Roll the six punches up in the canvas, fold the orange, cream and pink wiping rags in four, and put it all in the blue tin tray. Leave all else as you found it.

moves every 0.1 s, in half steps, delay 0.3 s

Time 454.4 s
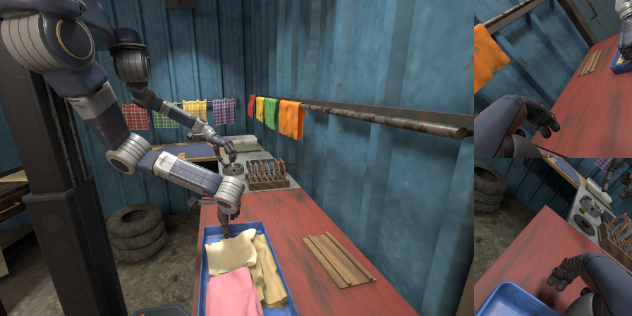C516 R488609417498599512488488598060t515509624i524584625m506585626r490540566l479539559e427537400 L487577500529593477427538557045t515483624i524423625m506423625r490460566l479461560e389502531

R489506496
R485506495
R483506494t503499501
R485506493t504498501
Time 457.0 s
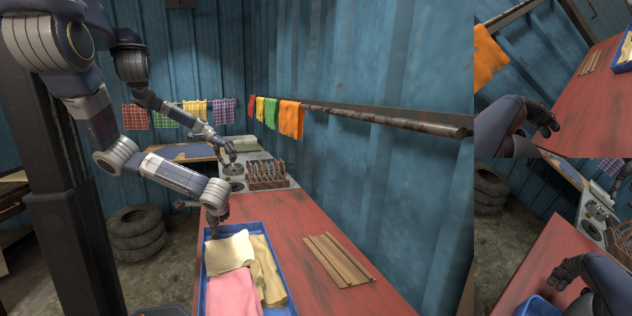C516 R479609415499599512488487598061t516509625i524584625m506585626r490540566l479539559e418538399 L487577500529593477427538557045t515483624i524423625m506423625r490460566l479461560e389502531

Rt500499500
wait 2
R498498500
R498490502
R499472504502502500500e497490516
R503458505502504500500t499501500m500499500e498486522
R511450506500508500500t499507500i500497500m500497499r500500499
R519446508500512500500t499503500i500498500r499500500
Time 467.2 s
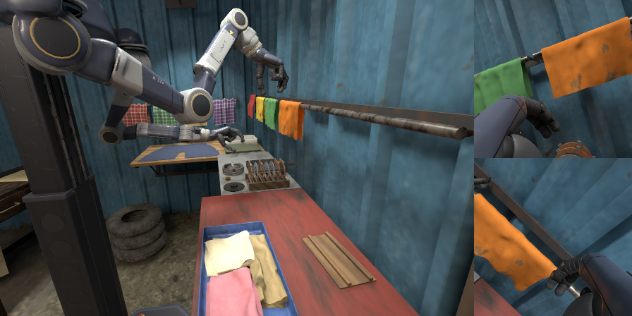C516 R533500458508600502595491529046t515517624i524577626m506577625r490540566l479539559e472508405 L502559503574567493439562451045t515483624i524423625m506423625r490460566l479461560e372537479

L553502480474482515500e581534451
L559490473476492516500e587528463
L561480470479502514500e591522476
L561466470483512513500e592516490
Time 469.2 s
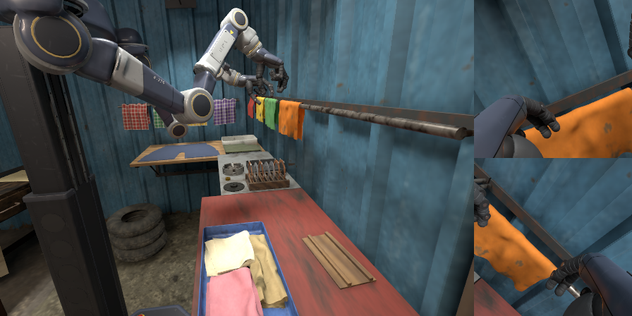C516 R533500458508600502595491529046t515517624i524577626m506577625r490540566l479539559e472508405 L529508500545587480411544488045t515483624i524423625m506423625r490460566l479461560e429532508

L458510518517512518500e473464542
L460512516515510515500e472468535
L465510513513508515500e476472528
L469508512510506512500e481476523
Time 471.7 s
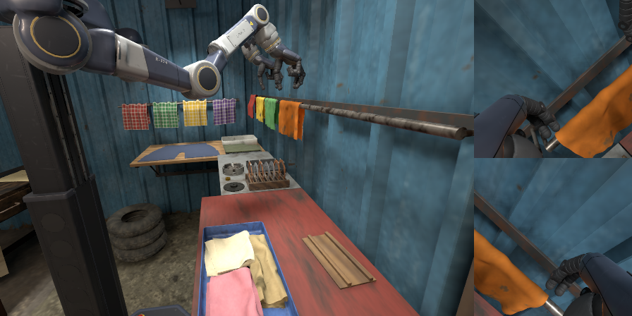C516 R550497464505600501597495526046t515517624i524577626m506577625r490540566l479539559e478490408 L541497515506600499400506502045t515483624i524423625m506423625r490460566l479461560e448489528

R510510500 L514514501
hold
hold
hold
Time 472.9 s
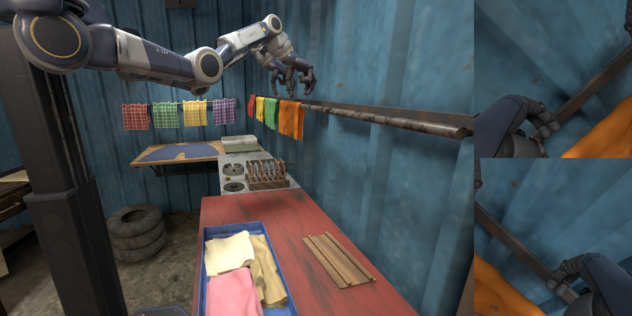C516 R559503467505600501597495526046t515517624i524577626m506577625r490540566l479539559e479484408 L554503516505600500400505501045t515483624i524423625m506423625r490460566l479461560e456488523

R497502495 L497500495
R497506495i500499500 L497504495
R497512493 L497510493
R497516493t500501500 L499516494t500499500
R497520493m500499500 L499522494i500501500m500501500
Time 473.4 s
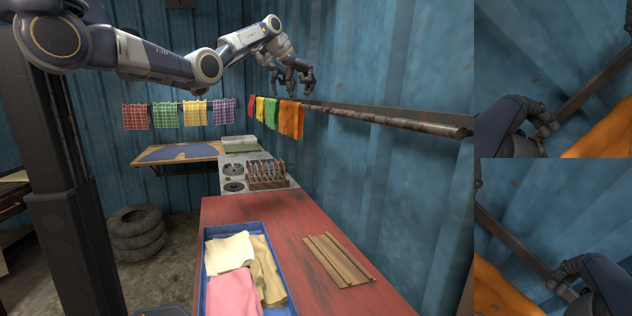C516 R559503467505600501597495526046t515517624i524577626m506577625r490540566l479539559e479484408 L554503516505600500400505502045t515483624i524423625m506423625r490460566l479461560e456488523

R499524494i500499500 L499524494i500499500m500500501e498508500
R499526496t500505500i500497500m500497500 L499526496t500495500i500502500m500502500r500500499l500500499
R498526498t500501500i500498500m500498500 L499524496t500499500r500501500l500499500
R496524497t500506499i500497499m500497499 L499522496t500494500i500503500m500504499r500500499l500500499
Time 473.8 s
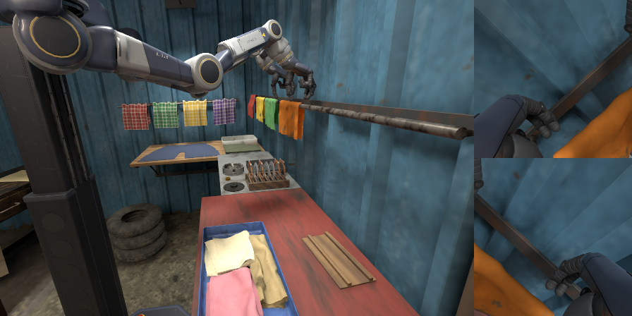C516 R560508466505600501597495526044t515517624i524576626m506577625r490540566l479539559e479488407 L554508515505600500400505501044t515482624i524423625m506424625r490460566l479461560e455491523

R497520495t500499500i500501500m500500501 L498520498t500501500i500501500m500501500r500500501l500500501
R499514496i500501500m500501500 L498514498
R499506496 L496506497m500499500
L496502497m500499500
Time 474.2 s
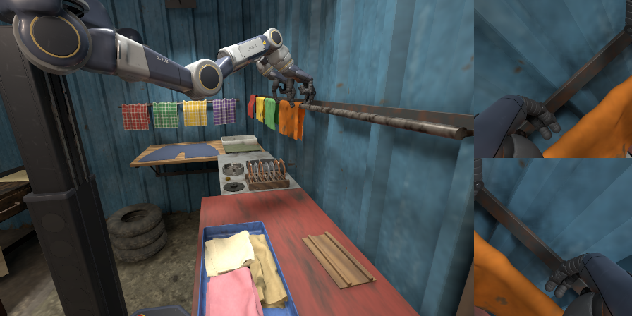C516 R560513467505600501597495526037t515521624i524573625m506574625r490540566l479539559e479491407 L554513515505600500400505501038t515479624i524425625m506426625r490460566l479461559e454493522

Lr500500499l500500499
hold
hold
Rt500505500i500495500m500496500 Lt500496500i500504500m500505500
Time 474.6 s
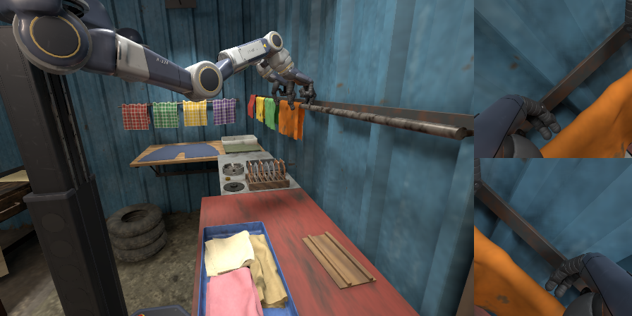C516 R560515467505600501597495526041t515519624i524575625m506575625r490540566l479539559e479492407 L554515516505600500400505501040t515481624i524425625m506425625r490460566l478461560e453495522

hold
Ri500495500m500496500 Lt500496500i500504500m500505500
Rt500504500i500495500m500496500 Lt500496500i500504500m500505500
Ri500495500m500496500 Li500504500m500505500
Rt500503500i500495500m500496500 Lt500497500i500504500m500505500
Rt500504500i500495500m500496500 Lt500497500i500504500m500505500
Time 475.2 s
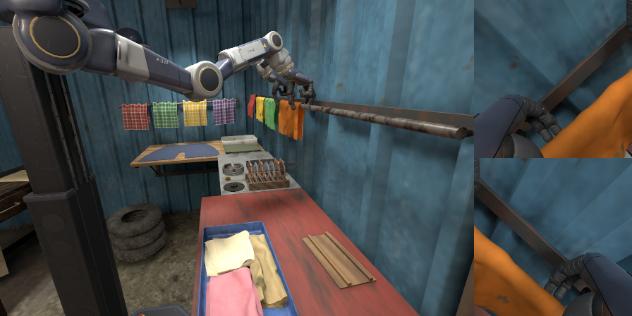C516 R560515467505600501597495526032t515524624i524570625m506571625r490540566l479539559e479492407 L554515516505600500400505501032t515477624i523429625m506430625r490460566l478461559e453495522

Rt500504500i500495500m500496500 Lt499496500i500504500m500505500
Rt500504500i500495500m500496500 Li500504500m500505500
Rt500504500i500494500m500496500 Lt500496500i500504500m500505500
Rt500504500i500493499m500496500 Lt500496500i500504500m500506500
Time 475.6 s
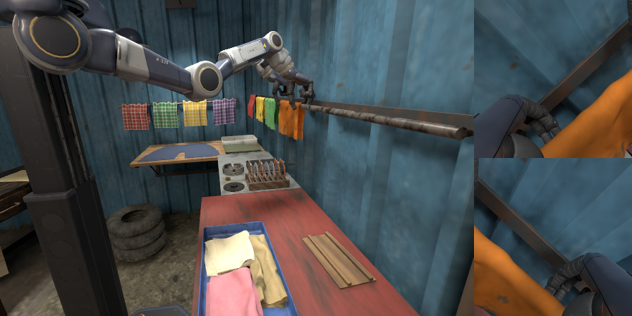C516 R560515467505600501597495526022t515528624i524564626m506566625r490540566l479539559e479492407 L554515516505600500400505501022t516473624i524435625m506437625r490460566l478461559e453495522

Rt500505500i499492499m500495500 Lt500496500i500505500m500506499
Rt500506500i499496499m500495500 Lt500495500i500506500m500507499
Rt500502500m500495500 Lt500494500i500507500m500503499
Rt500502499m500494499 Lt500496499i499504499m500504498
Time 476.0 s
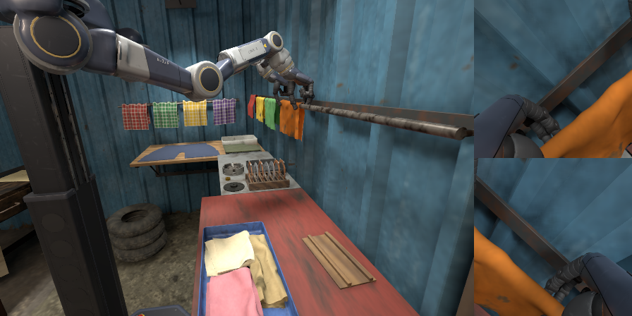C516 R560515466505600501597495525017t515530625i525562627m506561625r490540566l479539559e479492407 L554515516505600500400505501017t515470625i524437626m506440627r490460566l478461559e454495522

Rt500506499i499494499m500498499 Lt501490498i499507498m499508497r500500499
Rt500511498i499492498m500496498l500500499 Lt501485496i498510497m499511496r500500497l501500497
Rt501516496i498490497m500494497r500500497l500500497 Lt501482495i498511496m499512495
Rt501519494i498488496m499492496l501500497 Lr500500497
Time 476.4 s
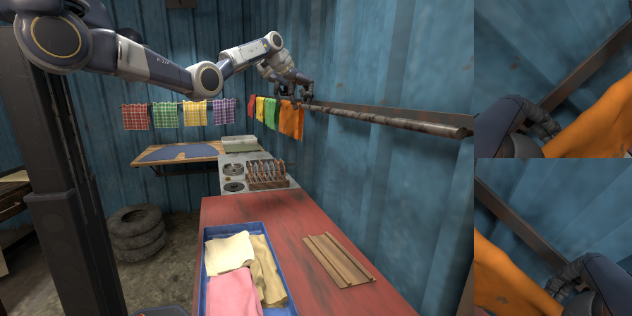C516 R561515467505600501597495525016t515529625i524561627m506560626r490540566l479539559e479492407 L555515516505600500400505501016t515470625i524438627m507440627r490460566l478461559e453495522

Rr500500497 Lr500500497l501499498
Rr500500497l501501498 Li498511497l501499498
Rl501501498 Lr500500497l500499498
Rr500500497l500500498 Lr500500497l500500498
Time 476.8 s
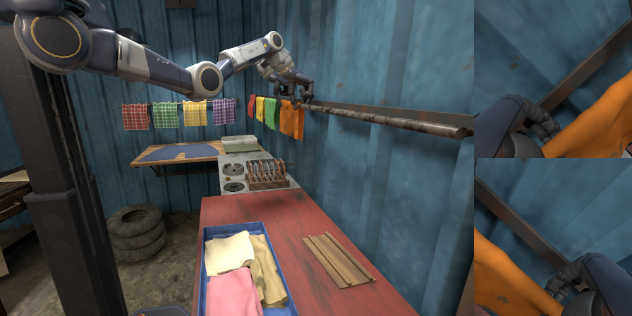C516 R560515466505600501597495525015t515531625i524561627m507560626r490540563l479539557e479492407 L555515516505600500400505501014t515469625i524439626m506441627r490460563l479461557e453495522

Rr500500497l500500498 Ll500500498
Rl500500498 Lr500499498l500499498
Rr500501498l500501498 Ll500499498
Rr500501498l500501498 Lr499499499
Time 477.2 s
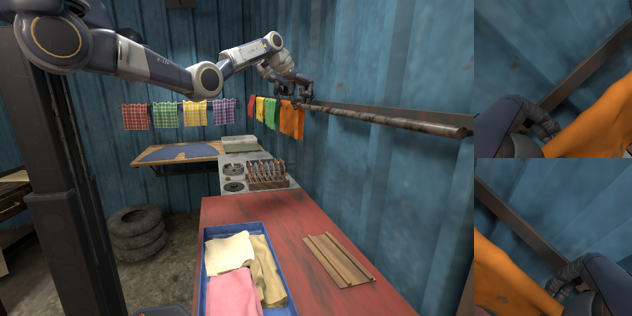C516 R560515466505600501597495525014t515531625i525561627m506560626r490540560l479540554e479492407 L555515516505600500400505501014t515469625i524439627m506441627r490460559l479460553e453495522

L495496495r499499499l500499499
R495496497r500501499l500501499 L497494495
R495494497 L497492495r500499499
R495490497r499501499 L495488497r500499499
R495488497r499501499 L495486497
R495486497r499502499 L495484497r500499499
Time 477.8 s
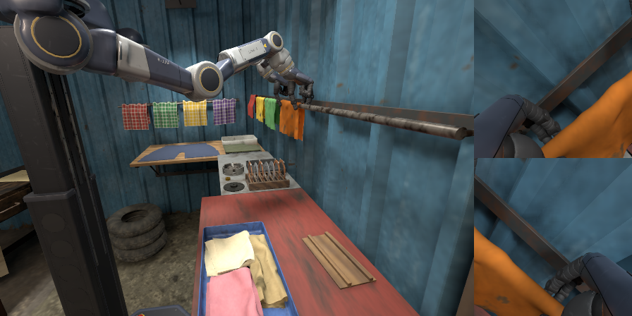C516 R560515466505600501597495525014t515531625i525561627m506560626r490541557l478541551e479492407 L555515516505600500400505501014t515469625i524439627m506442627r490459557l478458551e454495522

R495484497 L495482497t501483495
R495482497 L495482495
R493480494 L493480494
R493480494 L493480494
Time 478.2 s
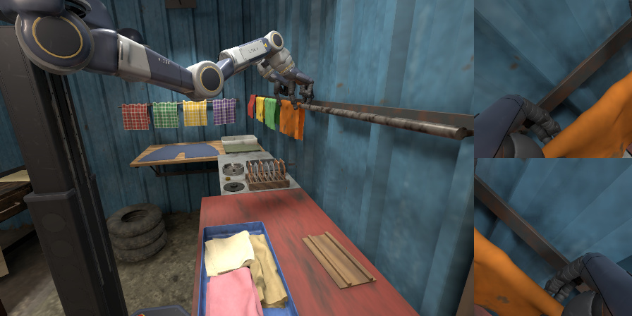C516 R561515467504600501597496525015t515531625i525561627m506560626r490542556l478542551e479491407 L555515516505600500400505501014t515469625i524439627m506442627r490458556l478458551e454495522

R493480494 L493482494
R493478494 L493486494
hold
R493490496 L494506499t500489497i500504499m500506498
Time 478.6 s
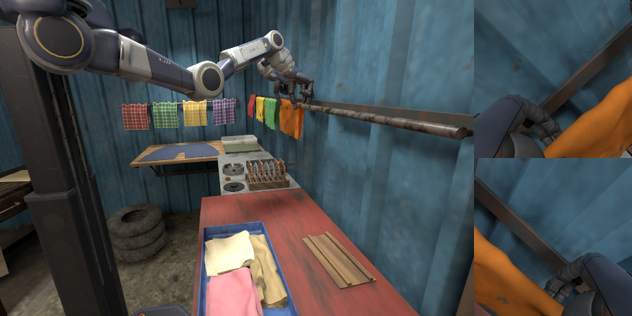C516 R561514467504600501597496525015t515530625i525561627m506560626r489543556l478542551e479491407 L555513516505600500400505501016t516471626i524439627m506441627r490457556l478458551e454494522

R497510495t501510497i499495498 L498510500t500494498r500500501
Rt500504499i499497499m500499500 L500510500t500492498i500503499m500504499
R499508496t500503499i499498499r500499502l501499501 L498508500t500490496i499504498m500505498
Rt500504499l501499502 Li499505498r500499500
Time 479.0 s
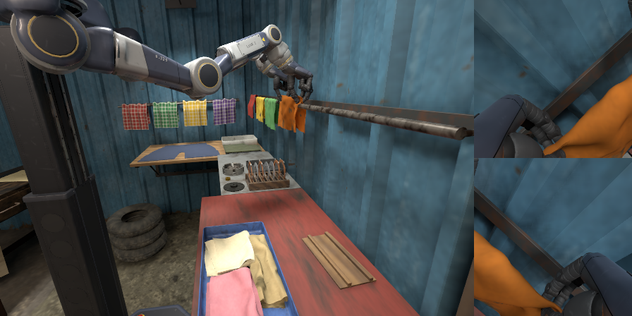C516 R560510467506600502596493526000t515540623i524554625m506555623r489543556l478542551e479489407 L554510515507600500400507502000t516462624i523446625m506448624r490457556l478458551e454493522

R497506495t501505499i500497499m500498500 L494506499t500490497
R497504493t501506498i500496499m500498499 L495504497t500490497r500499499
R497504493t501508498i499495499m500497499
R497502495t501509497i499494498m500496498r500501499l500501499 L496502497
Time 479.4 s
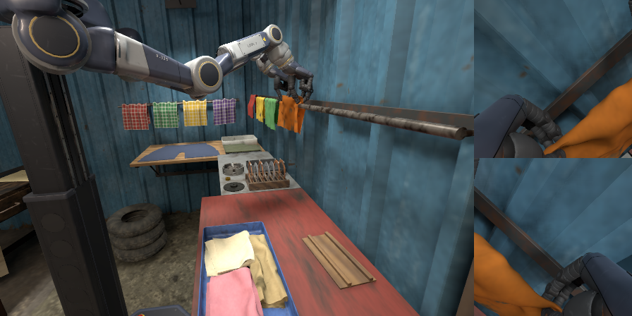C516 R560510467506600502596494526000t515540623i523555625m506555624r490542557l479541552e479489407 L555510515506600500400506502000t516461623i523446625m507448624r490457557l478458551e455492522

R497500495r500501498 Lm499506498
R495500495t501510497 L496500497
R495498495l500500499 L496498497
L496498497t500489496
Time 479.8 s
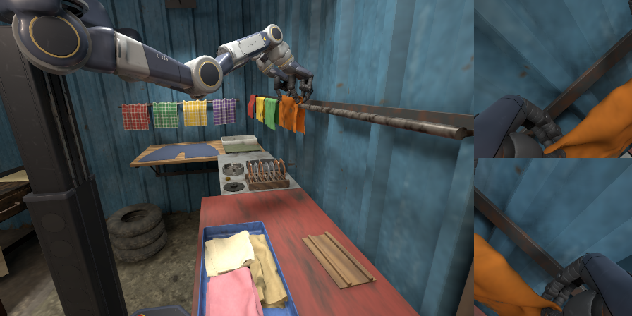C516 R560510467505600501597494526000t516540623i524554625m506555624r490542558l478541552e479488407 L554510515506600500400506501000t516461624i524446625m507448625r490457556l478458551e455492522

R496496497i498493498m500495499 L496496497
R496494497m500495498 L496494497
R497492495 L496492497
R495492495t501511496m500495498 L496492497
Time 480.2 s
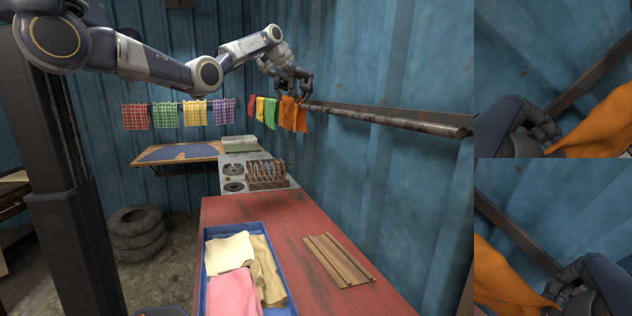C516 R560510466505600501597495526000t516540624i524555625m506555624r490543556l478542551e479489407 L554510515505600500400505501000t516461624i524446625m507449625r490457556l478458551e455492522

Ri499492497 L496494497
R496496497
hold
hold
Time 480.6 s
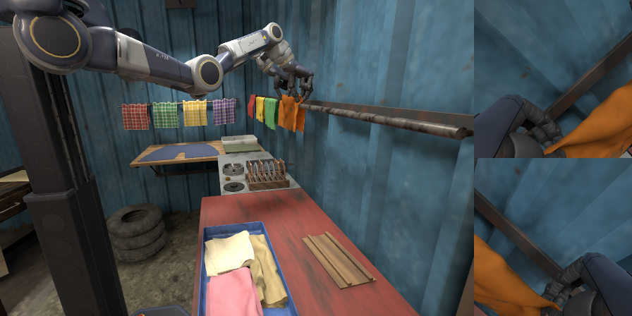C516 R560509466505600501597495526000t516540624i524555626m506554624r490543556l478542551e479488407 L554509515505600500400505501000t516461624i524446625m507449625r490457556l478458551e455491522

R497498495
hold
hold
hold
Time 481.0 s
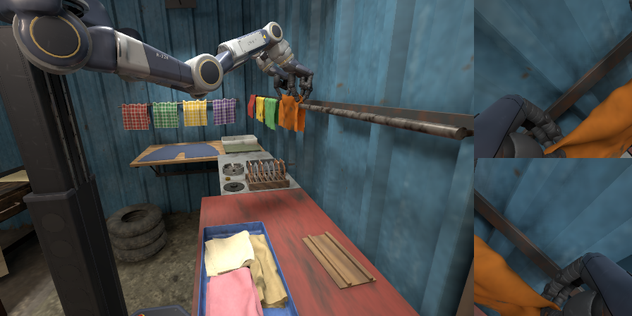C516 R560508467505600501597495526000t516540624i525554626m507554625r490543556l478542551e479488407 L554508515505600500400505501000t516461624i524446625m507449625r490457556l478458551e455491522

hold
hold
hold
hold
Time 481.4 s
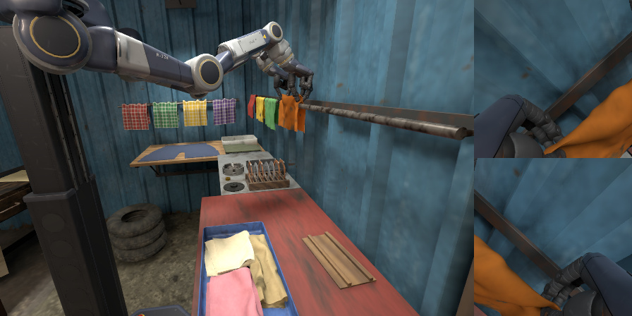C516 R560508466505600501597495526000t516540624i525554626m507554625r490543556l478542551e479488407 L554508515505600500400505501000t516461624i524446625m507449625r490457556l478458551e455491522

R495492497 L496490497
R495484497500500498500t501517493i497490496m499492496 L495484497500500498500t501483493i498508497m499508495
R493472496503500495500t501519492i497489496m499491496 L493472496499500494500t501481493i498509497m499509495
R489462494504500491500 L491460496500500490500
R485452493502500488500t502519492 L487450495500500488500t501481492e490490510
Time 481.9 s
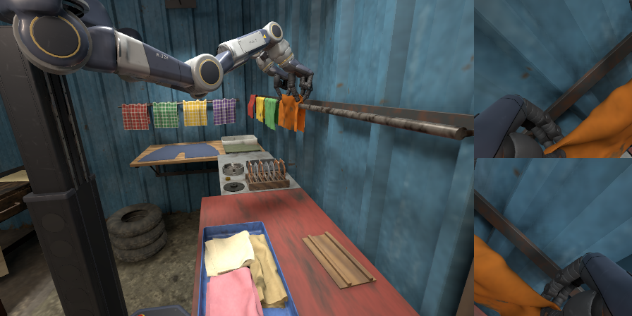C516 R560508466505600501597495526000t516540624i525554626m507554625r490543556l478542551e479487407 L554508516505600500400505501000t516461624i524446625m507449625r490457556l478458551e455491522

R483446494503500486500t502520492 L483446494499500485500t501481492i498510496m498510495e485490513
R483444494505500485500 L482446496499500485500
R483446494505500485500 L482446496501500484500
R483448494503500484500i496489495m499491495 L483444494499500484500
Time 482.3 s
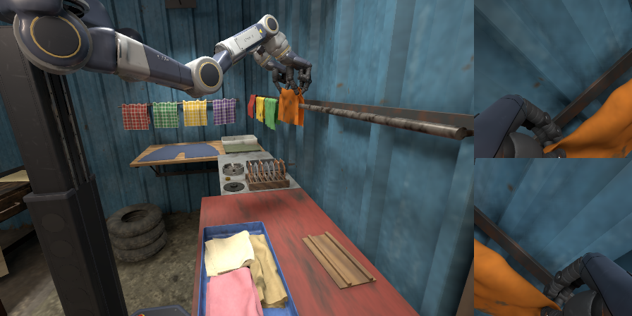C516 R559500466511599503596488525000t516540624i525553626m506553625r490543556l478542551e479489407 L553500515512599500401512501000t517461624i524446625m507449625r490457556l478458551e453490524

R481446494503500484500 L483446494499500484500
R477448493506500483500 L478446496500500482500
R471452492506500481500 L471452494500500480500
R460472488504500480500 L459470490500500480500e463526513
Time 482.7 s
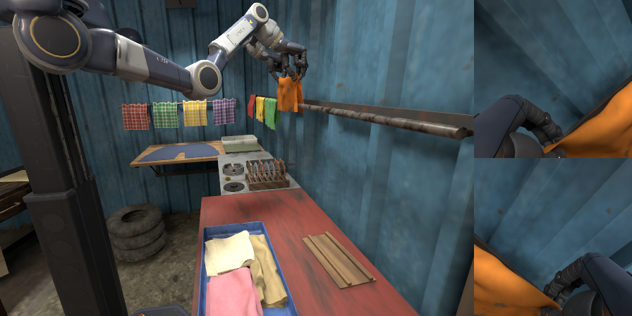C516 R556488466523597506594476525000t516540624i525554626m506553625r490543556l478542551e478492407 L550488515524597499403524501000t517461624i524447625m507449625r490457556l478458551e449489527

R451490482504500478500 L448490483500502480500e453542511
R446504477506500483500 L446504477500502482500e454552505
R448508473504500489500 L448510473499500485500
R457512473502500492500 L456512475500500492500
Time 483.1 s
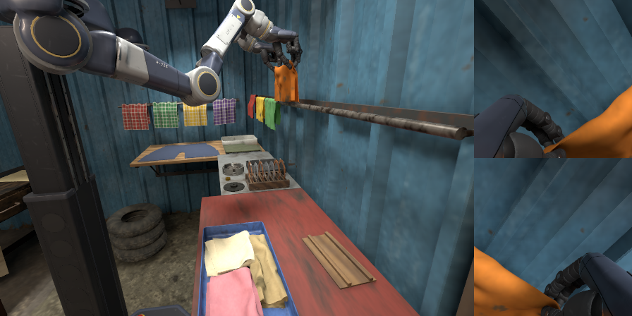C516 R549479464539592510589460524000t516541624i523554626m506553624r490543556l478542551e476501406 L543479514540592500408540501000t517461624i524447625m507449625r490457556l478458551e441495530

R464514476501500494500 L464512478499500494500
R475512483501500496500 L475510485
R484508491 L484506491500500498500
R491504494 L491502494
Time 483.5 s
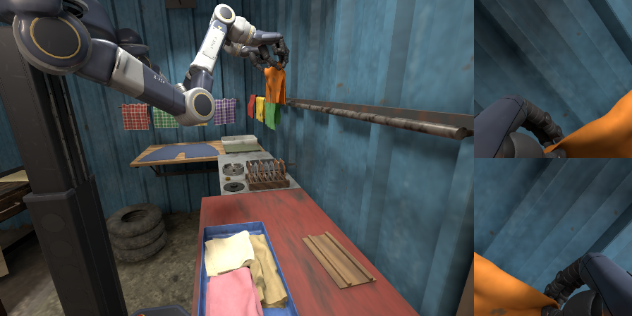C516 R539481460547587513584451523000t516541624i523554626m506553624r490543556l478542551e472511402 L533481509549587499413549501000t517461624i524447625m507449625r490457556l478458551e433505529

hold
hold
hold
L497498495
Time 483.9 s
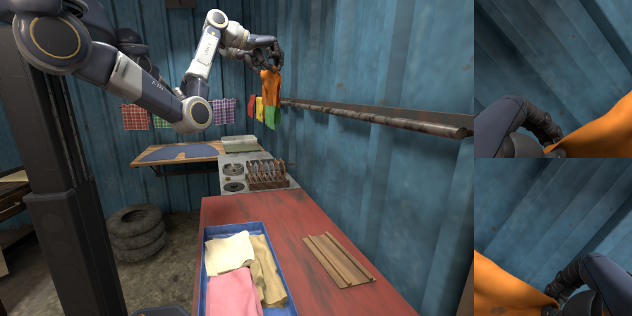C516 R536482458548587513584450523000t516541624i523554626m506553624r490543556l478542551e471513402 L530482508550586499414550501000t517461624i524447625m507449625r490457556l478458551e431507529

hold
hold
hold
hold
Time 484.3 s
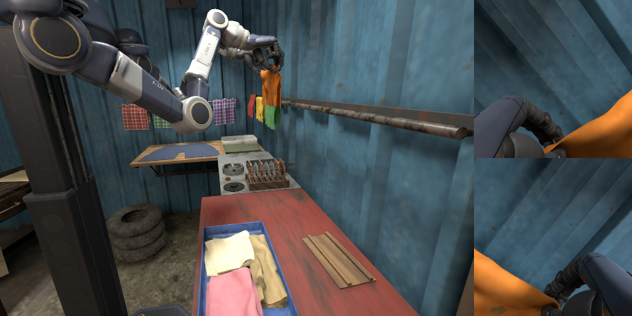C516 R536482458548587513584450523000t516541624i523554626m506553624r490543556l478542551e471513402 L530482507550587499413550501000t517461624i524447625m507449625r490457556l478458551e431507529

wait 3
Le515518485
Le533534468
Le541538461
Le541534459
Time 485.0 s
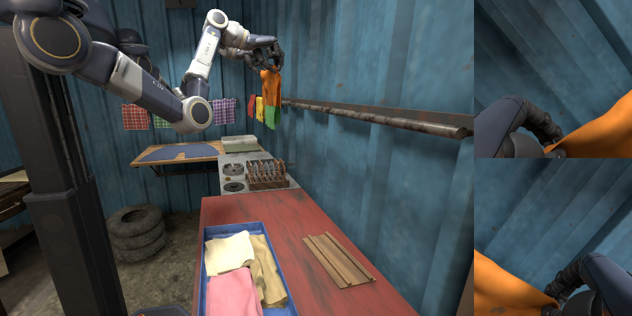C516 R536482458548587513584450523000t516541624i523554626m506553624r490543556l478542551e471513402 L530482508550587499413550501000t517461624i524447625m507449625r490457556l478458551e431507529

Le539530459
R497500495 L497500495e532524462
R496506491 L496506491e515518475
R495516485500500498500 L497516485
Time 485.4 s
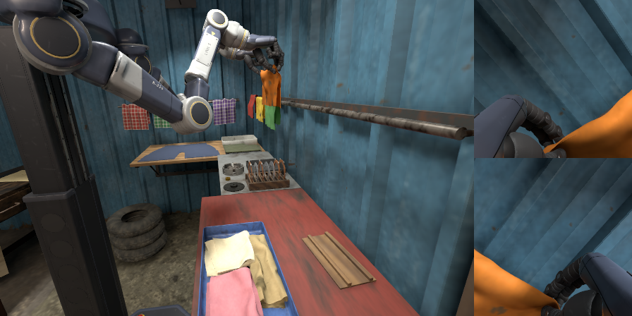C516 R536482458548587513584450523000t516541624i523554626m506553624r490543556l478542551e471513402 L530482507550587499413550501000t517461624i524447625m507449625r490457556l478458551e439514521

R495530474 L497532475
R495544464 L495544464
R497556456 L494554458500500498500
R497564454500500498500 L495562454
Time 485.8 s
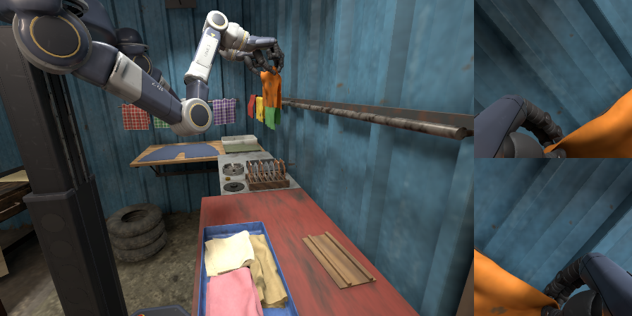C516 R536484457548587513584450523000t516541624i523554626m506553624r490543556l478542551e470515400 L530484506550587499413550501000t517461624i524447625m507449625r490457556l478458551e442519515

R495566456 L495566454
R494566458 L494566458
R495568462 L495568462
R497570465 L497570465
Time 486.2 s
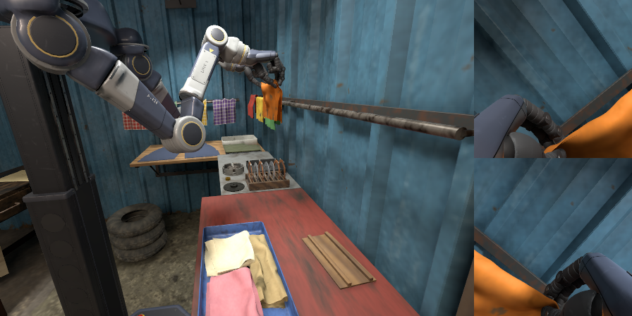C516 R536496449549586513583449523000t516541624i523554626m506553624r490543556l478542551e466526392 L530496498551586499414551501000t517461624i524447625m507449625r490457556l478458551e438529507

R496572469 L497572467500500498500
R498574471 L498572471
R497574477500500498500 L498574479
R497576483 L499576485
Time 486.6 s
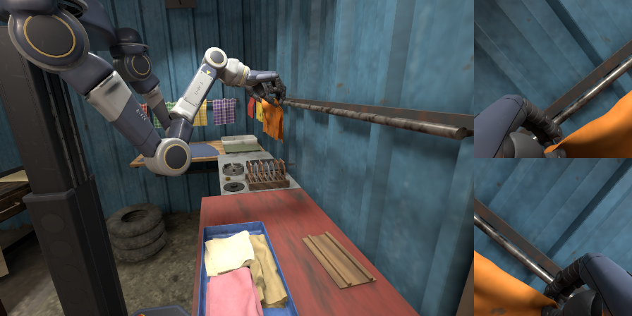C516 R535512441549586513583449523000t516541624i523554626m506553624r490543556l478542551e457537382 L529512490551586499414551501000t517461624i524447625m507449625r490457556l478458551e430539496

R500578490 L498576489
R502578492 L500578492
R501578494 L501578494
R501578494i498488495 L501578494500500502500
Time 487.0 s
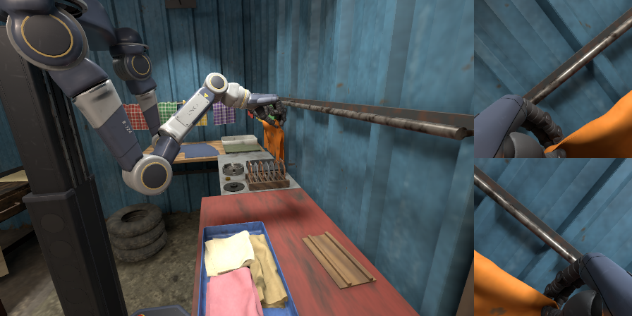C516 R535528436550586513583448523000t516541624i523554626m506553624r490543556l478542551e447543373 L529528485551586499414551501000t517461624i524447625m507449625r490457556l478458551e420546483

R499576494500500502500 L501576496
R501576494 L501576496
R501576496 L501576496
R501578496 L501576496
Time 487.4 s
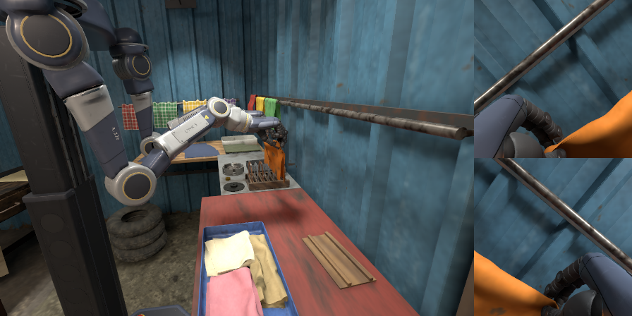C516 R536546435550586513583449523000t516541624i524554626m506553624r490543556l478542551e439546368 L530546484551586499414551501000t517461624i524447625m507449625r490457556l478458551e413548474

R501578496 L501578496
R498578498500500502500 L498578498500500502500
R492576498 L490576498
R482572496 L482572498
